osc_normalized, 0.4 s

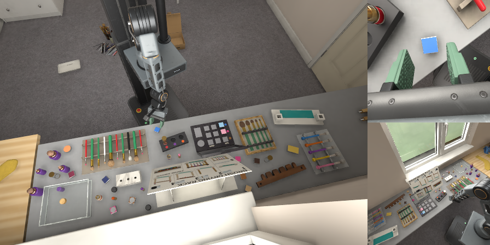R 418 -150 852, 30 -36 -88, -77 -63 0, 50. Base. Camera 880 -259 1804, -37 23 -90, 52 86 1

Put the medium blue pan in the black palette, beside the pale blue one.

[0.070, -0.071, -0.210, 0.001, 0.000, -0.019, 0.00, 0.000, 0.000, 0.000]
